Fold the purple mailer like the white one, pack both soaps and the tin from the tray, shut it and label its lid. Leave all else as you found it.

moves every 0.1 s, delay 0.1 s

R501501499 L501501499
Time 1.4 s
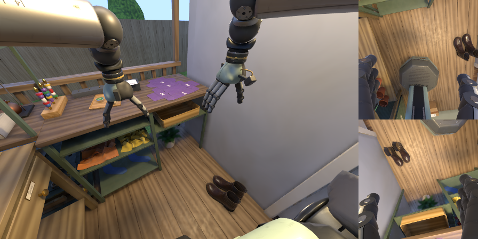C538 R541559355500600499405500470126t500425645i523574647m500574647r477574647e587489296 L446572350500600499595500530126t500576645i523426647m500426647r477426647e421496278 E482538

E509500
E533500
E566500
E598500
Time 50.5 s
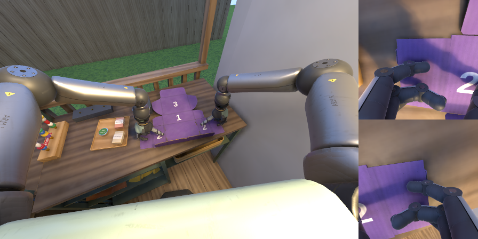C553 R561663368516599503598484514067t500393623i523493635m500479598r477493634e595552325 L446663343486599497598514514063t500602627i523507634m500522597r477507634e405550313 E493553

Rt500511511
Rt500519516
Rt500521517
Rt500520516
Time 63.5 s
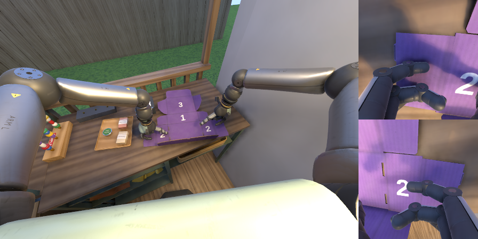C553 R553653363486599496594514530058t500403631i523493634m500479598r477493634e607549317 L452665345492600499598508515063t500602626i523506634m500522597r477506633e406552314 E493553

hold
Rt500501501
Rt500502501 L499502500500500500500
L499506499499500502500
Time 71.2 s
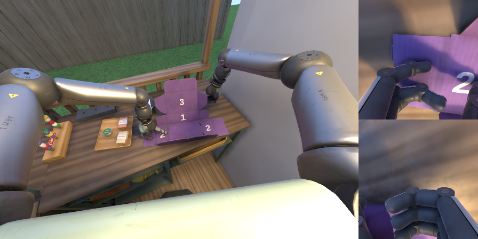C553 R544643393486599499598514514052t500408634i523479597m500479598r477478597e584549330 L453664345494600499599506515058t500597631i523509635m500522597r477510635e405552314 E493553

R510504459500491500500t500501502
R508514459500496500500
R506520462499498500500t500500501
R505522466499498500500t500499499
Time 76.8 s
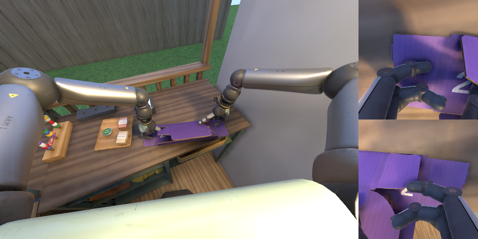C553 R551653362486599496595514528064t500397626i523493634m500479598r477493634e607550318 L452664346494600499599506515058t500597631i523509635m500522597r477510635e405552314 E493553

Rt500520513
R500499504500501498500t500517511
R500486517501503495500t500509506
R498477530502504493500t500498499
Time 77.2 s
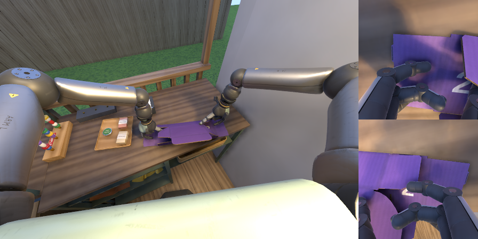C553 R550652363486599496595514528051t500410637i523493634m500479598r477493634e606550318 L452664346494600500599506515058t500597631i523509635m500522597r477510635e405552314 E493553

R494479541502503495500t500488491
R494490544501502497500t500482485
R497500544501501497500t500489491
R503509540501502496500t500496496 Lt500505495i500496498r500495499
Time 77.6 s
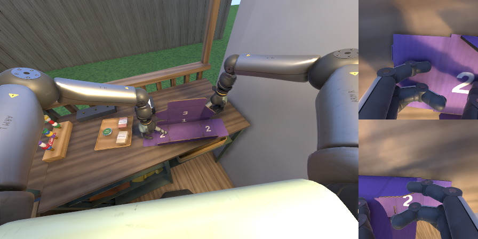C553 R550644379493600498597508523056t500405633i523493634m500479598r477493634e595546325 L452664346494600499599506515058t500597631i523509635m500522597r477510635e405552314 E493553

R518515530502505493500t500501501 Lt500509491i500493500r500493500
R533518517503507490500 L497511497t500510490i500493500r500493500
R543516506502507490500 L501504497i500491503r500490503
R546513498502506491500 L500498497t500497503i500490507r500488507
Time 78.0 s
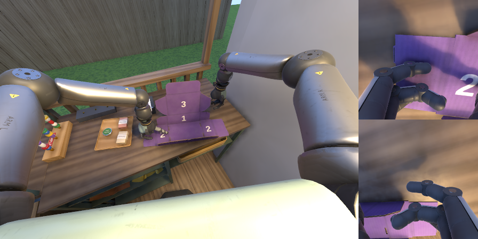C553 R558649392502600500599498517060t500401630i523493634m500479598r477493634e584549329 L452665345493600499599507515066t500605624i523508631m500522597r477509630e406552314 E493553

R543510488502505493500 L495492497t500486513i500493506r500491507
R535508477501505495500 L486487497500498503500t500492508i500505501r500505501
R521505463e532491484 L472484497500497502500t500495505i500507499r500508499
R509503453e535489480 L462485499499496502500t500499501i500506498r500507498
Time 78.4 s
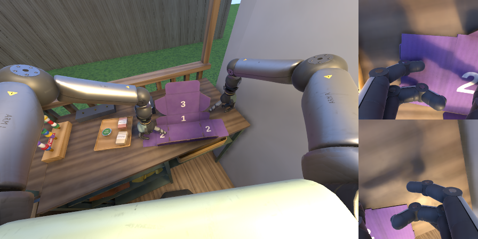C553 R575654387513599501599487508060t500401630i523493634m500479598r477493634e592550325 L449661344489599498598512516060t500599630i523501637m500522597r477500637e405549313 E493553

R504503449e536492477 L461489508500496502500
R499504452502501500500e531496478 L469494518500497501500t500499501
R485504460506502502500 L480499533
R471503468509503503500 L489503542
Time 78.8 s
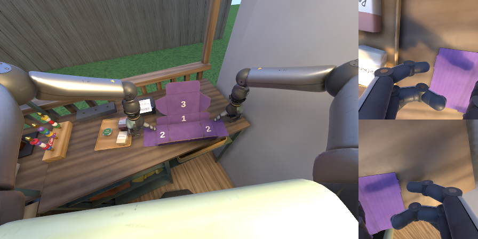C553 R579655367514599503599486507059t500401630i523493634m500479598r477493634e608548316 L434656348487599497597514521059t500598631i523507635m500522597r477507635e398546310 E493553

R460501475512503504500 L498506539
R454501479513503504500 L506507529
R451501483510503503500 L518508516
R450502486505502502500e469498524 L523507506
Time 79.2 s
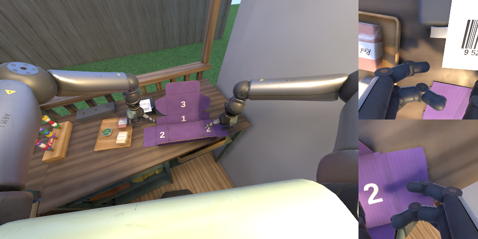C553 R562656356509598520600491501059t500401630i523493634m500479598r477493634e612549312 L433658364487599496597514521059t500598631i523507635m500522597r477507635e407549314 E493553

R448502490 L515505500
R448501492499500500500 L504503499
R450501494496500499500
R453503495493500499500
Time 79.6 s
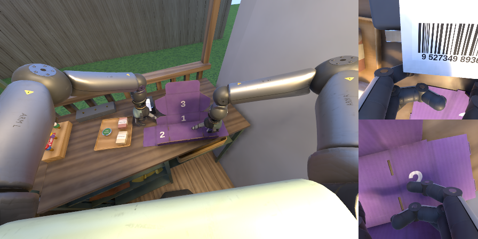C553 R540655351508597523600492498059t500401630i523493634m500479598r477493634e596549323 L439660366486599497597514522058t500598631i523507635m500522597r477507635e413551316 E493553

R456505498489500499500
R462509499488499499500
R475514499493499499500
R487517498498500500500
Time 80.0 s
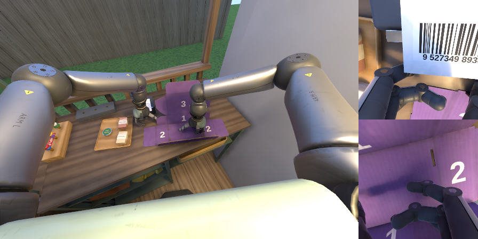C553 R522658350510599509599490500059t500401630i523493634m500479598r477493634e577552331 L440660366486599497597514522058t500597631i523507635m500522597r477507635e413551316 E493553

R497516498
R502513500500500500500
R503512500t500502502
R502513500t500506505
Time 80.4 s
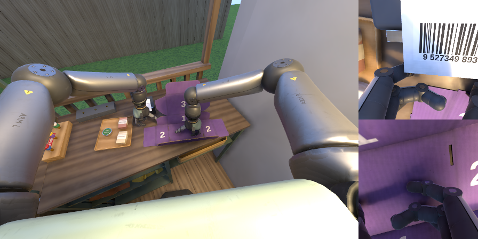C553 R518663350509599507600490500061t500400629i523493634m500479598r477493634e573556332 L440660366486599497597514522058t500597631i523507635m500522597r477507635e413551316 E493553

Rt500510509r500502503
R501510499t500514512r500503505
Rt500517514
hold
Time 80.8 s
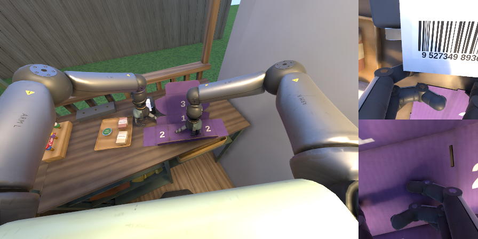C553 R518664351506600507600494501062t500399629i523493634m500479598r477491631e575557333 L439660367486599497597514522058t500597631i523507635m500522597r477507635e413551317 E493553

Rr500503505
Rt500508506r500503505
L501500501
L501500502
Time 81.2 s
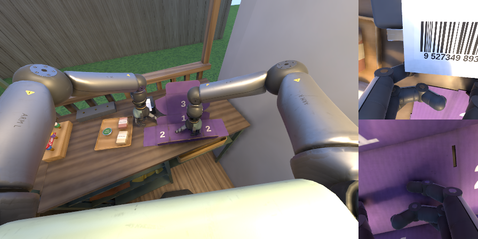C553 R518664351505600507600495501059t500402631i523493634m500479598r477492633e576557332 L440660367486599497597514522058t500597631i523507635m500522597r477507635e413551317 E493553

L500501502
Lt500501499
hold
hold
L504499487
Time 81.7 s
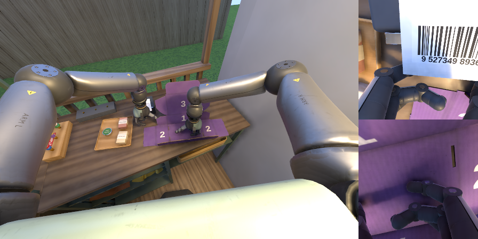C553 R518664351506600506600494501060t500401630i523493634m500479598r477491632e576557332 L440660367486599497597514522059t500598631i523507635m500522597r477507635e414551317 E493553

L508497475500499499500
Rt500501501r500504503 L510497470
Rt500502502r500506505 L511498470500498500500t500499501
Rt500504503r500509507 L515498473500494500500t500498502
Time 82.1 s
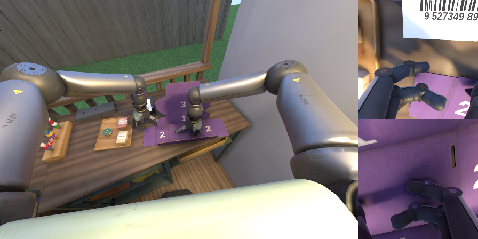C553 R518664351506600506600494501061t500400629i523493634m500479598r477491632e576557332 L442658359487599497597513523059t500598631i523507635m500522597r477507635e409549315 E493553

Rt500507506 L518499475499490500500t500497502
Rt500509507i500501501r500511508 L520500477499487500500t500497502e503496501
Rt500511509r500513509e486498503 L521500479500485500500t500499500
L522500483500484500500t500502499
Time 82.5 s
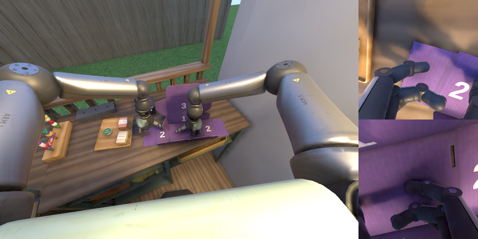C553 R518664351506600507600494501061t500399629i523493634m500479598r477491631e576557332 L450657347488599495592513536056t500595633i523507635m500522597r477507635e408549315 E493553

L523501487499483500500t500503498
L524502490499483499500t500502499e511501504
L525501494500483499500t500500499e514497504
L523503497500484500500t500502499e516496505
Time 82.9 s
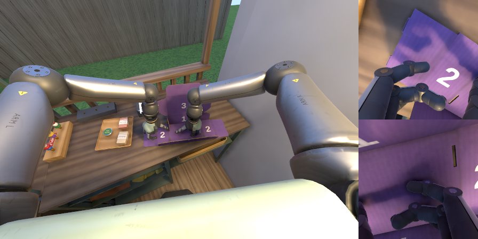C553 R518665351505600507600495501059t500402631i523493635m500479598r477493632e576557333 L460658341489599492580513559057t500596633i523507635m500522597r477507635e412551317 E493553

L522504501500486500500t500504496e517500505
L521504510500490500500t500505496e520502505
L517506516t500505496e521503505
L510504513500499500500t500503497e513501503
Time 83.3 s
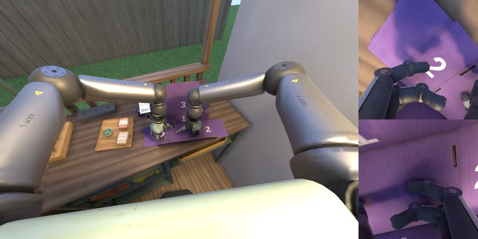C553 R518665351505600507600495501059t500402631i523493635m500479598r477493632e575557333 L469659342491599490566513574058t500597631i523507635m500522597r477507635e420553319 E493553

Lt500500499
L500501500t500498501
L497500498500501500500t500497503
L483499492500508500500t500493506
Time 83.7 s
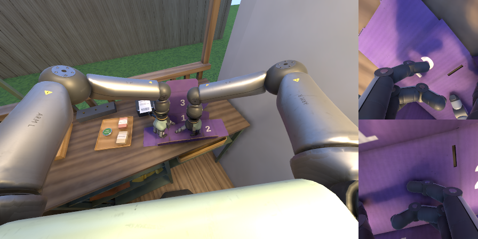C553 R518664351505600507600495501059t500402631i523493635m500479598r477493632e576557332 L472659345491599490565513575060t500599630i523507635m500522597r477507635e424553319 E493553

L468497487500515500500t500488510
L459497488500518500500t500486510
L456498490499518501500t500499501
L457499490499518501500t500506495
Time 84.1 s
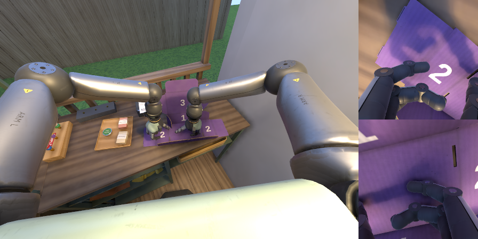C553 R518664351505600507600495501059t500402631i523493635m500479598r477493632e576557333 L460658341490599492578513561050t500589638i523507635m500522597r477507635e413550317 E493553

L461501488500518501500t500509493
L466501481500519501500t500507494e469492485
L473501473499518500500t500505496
L482502467500514500500t500504497
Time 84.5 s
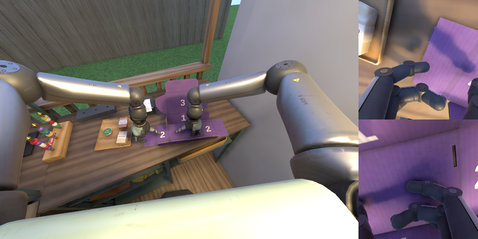C553 R518664351505600507600495501059t500402631i523493635m500479598r477493632e576557332 L443657335487599495592514537056t500595633i523507635m500522597r477507635e399546311 E493553

L493503463500510500500
L506504465t500501499
L516506473
L523506490
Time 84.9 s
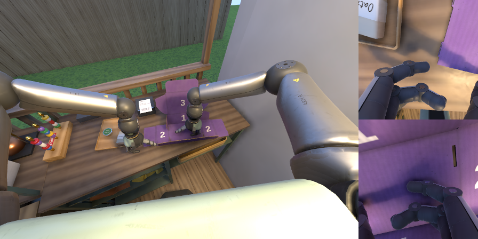C553 R518664351505600507600495501059t500402631i523493635m500479598r477493632e576557333 L440658320487599497597513522059t500599631i523507635m500522597r477507635e392546307 E493553

L523505507500500500500
L514502520t500501500
L504498528
L503496532t500497502
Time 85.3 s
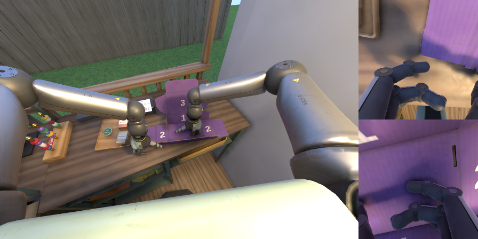C553 R518664351505600507600495501059t500402631i523493635m500479598r477493632e575557333 L448660321487599497597514522059t500598631i523507635m500522597r477507635e398548311 E493553

L508497531501500500500t500496503e514492506
L517498527502500500500t500498502e519493508
L524500520503499500500e523496509
L529502509504499500500
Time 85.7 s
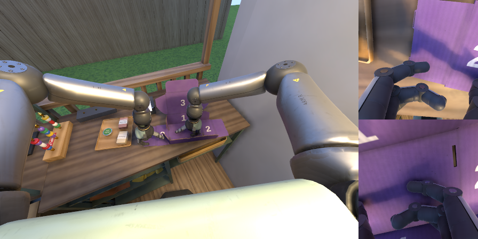C553 R518664351505600507600495501059t500402631i523493635m500479598r477493632e576557333 L451658334487599498597513521056t500595633i523507635m500522597r477507635e405547314 E493553

L532503499505500501500
L531505489t500504496
L527506485501500500500t500507494
L516505490t500509492
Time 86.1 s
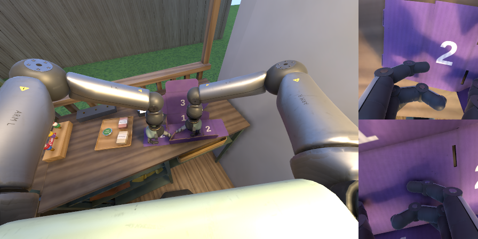C553 R518664351505600507600495501059t500402631i523493635m500479598r477493632e576557333 L464659335486599503596513523056t500595633i523507635m500522597r477507635e416549318 E493553

L505503496
Lt500503497
Lt500498502
Lt500494505
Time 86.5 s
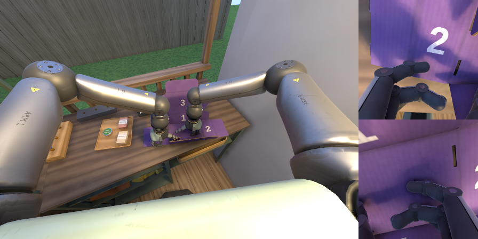C553 R518664351505600507600495501059t500402631i523493635m500479598r477493632e576557333 L468660332486599504596513523063t500603627i523507635m500522597r477507635e419550318 E493553

Lt500490508
Lt500487510
Lt500488509
Lt500491507
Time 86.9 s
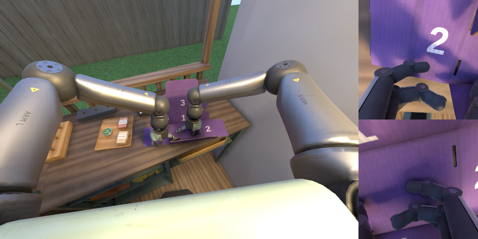C553 R518664351505600507600495501059t500402631i523493635m500479598r477493632e576557333 L468660332486599504596513523056t500595633i523507635m500522597r477507635e419550318 E493553

Lt500497503
Lt500504497
Lt500512490
Lt500514488
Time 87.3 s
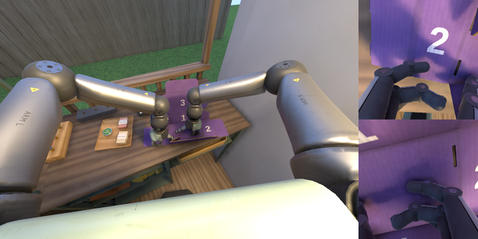C553 R518664351505600507600495501059t500402631i523493635m500479598r477493632e576557333 L468660332486599504596513523049t500588638i523507635m500522597r477507635e419550318 E493553

Lt500517484
Lt500513487
hold
L499501500t500501500
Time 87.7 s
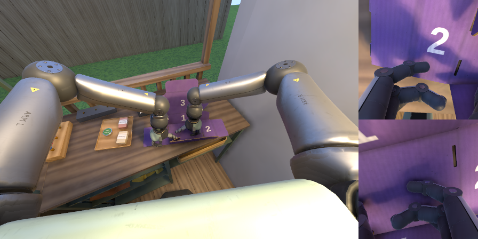C553 R518664351505600507600495501059t500402631i523493635m500479598r477493632e576557333 L468660332486599504596513523064t500603626i523507635m500522597r477507635e419550318 E493553

L488499506t500491509
L475497513499500500500t500488511
L467497514498500500500t500482514
L465498512497500500500t500492506
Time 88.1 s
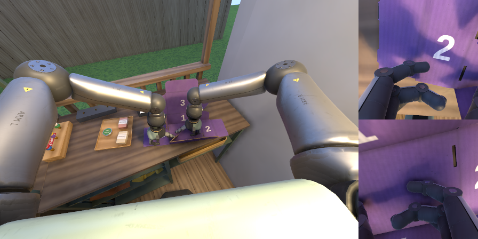C553 R518664351505600507600495501059t500402631i523493635m500479598r477493632e575557333 L463659335486599503596513523060t500599630i523507635m500522597r477507635e414549317 E493553

L463499509496500500500t500501499
L463500506496500499500t500507495
L468503502499499495500
L473507499501497490500
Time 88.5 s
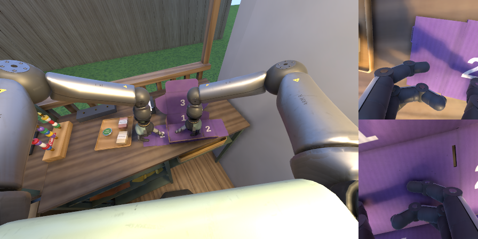C553 R518664351505600507600495501059t500402631i523493635m500479598r477493632e576557333 L447658339487599498597513522055t500594634i523507635m500522597r477507635e403547313 E493553

L476509498503495488500e457500474
L478509497503495487500
L486506498502497491500
L494504499
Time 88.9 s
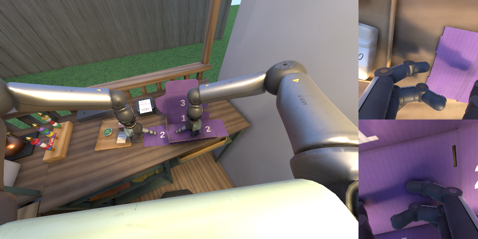C553 R518665351505600507600495501059t500402631i523493635m500479598r477493632e576557333 L437661338504600500596496528058t500598631i523507635m500522597r477507635e385549302 E493553

hold
hold
hold
hold
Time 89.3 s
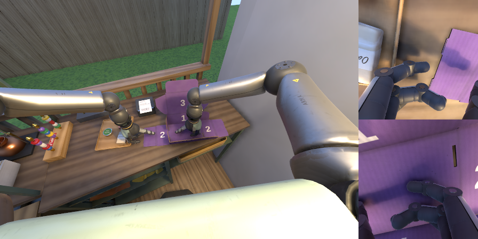C553 R518665351505600507600495501059t500402631i523493635m500479598r477493632e576557333 L436662338507600501595493529059t500598631i523507635m500522597r477507635e382550300 E493553

L501506499
L502511498
L502513498
L502512498
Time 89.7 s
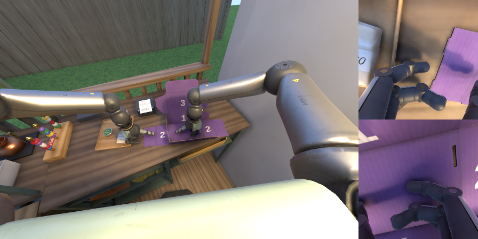C553 R518665351505600507600495501059t500402631i523493635m500479598r477493633e576557333 L436664338507600501595493529059t500598631i523507635m500522597r477507635e383551301 E493553

L501508498
hold
Li500498501r500498501
L501503500500500500500i500497502r500497502
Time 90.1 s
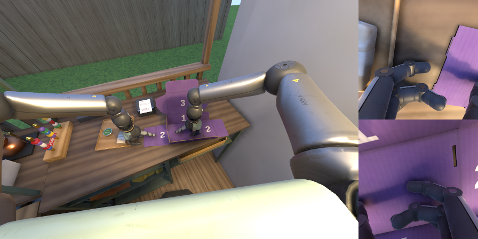C553 R518665351505600507600495501059t500402631i523493635m500479598r477493633e576557333 L436666337507600501595493529058t500598631i523508633m500522597r477508634e383553301 E493553

Li500496503r500496503
L504501500i500496504r500496503
L507500501i500496504r500495504
L509501501
L509502501
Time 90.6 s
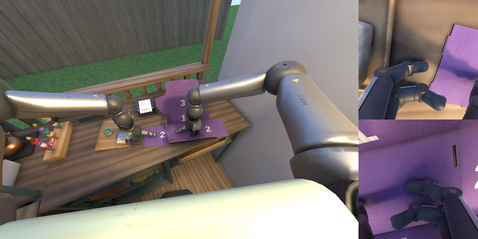C553 R518665351505600507600495501059t500402631i523493635m500479598r477493633e576557333 L438666338507600501595493529058t500598631i523505636m500522597r477504636e383553302 E493553

L509503501
L508503501
hold
Li500505496r500507496
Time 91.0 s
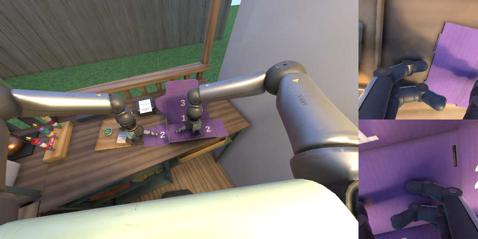C553 R518665351505600507600495501059t500402631i523493635m500479598r477493633e576557333 L441665338507600501595493529058t500598631i523504637m500522597r477502637e386553303 E493553

Lt500501499i500507493r500512493
L504503500
L504502500500500498500i500501499r500511493
L503501500501500492500i500498503r500511494
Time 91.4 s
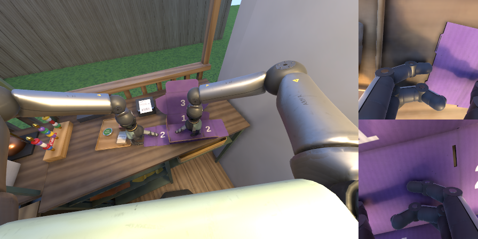C553 R518665351505600507600495501059t500402631i523493635m500479598r477493633e576557333 L440666338507600501596493529059t500598631i523510631m500522597r477504636e386553303 E493553

L501500500502500486500i500497503r500511493
L501500501500500486500i500498502r500511493
L502499501497501488500r500512492
L504499502496501490500i500499501
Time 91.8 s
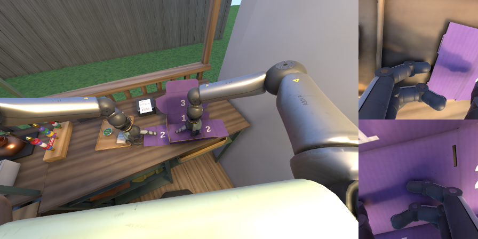C553 R518665351505600507600495501059t500402631i523493635m500479598r477493633e576557333 L440666338524597500593477528059t500598630i523508634m500522597r477507635e378555296 E493553

L505499502495501491500r500510493
L505498502494502492500r500509493
L506497503493503494500
L507497503493504495500r500507495
